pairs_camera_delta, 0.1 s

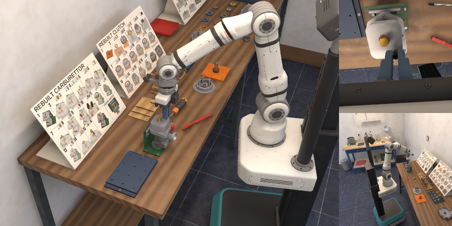R -13 6 1657, -2 76 65, 42 -59 69, 8. Base. Camera 2119, 0 -75 -66

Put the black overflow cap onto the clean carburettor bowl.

position x=+0 y=+2 z=+1 grip=-8 | base forward=+0 left=+0 turn_left=+0.0
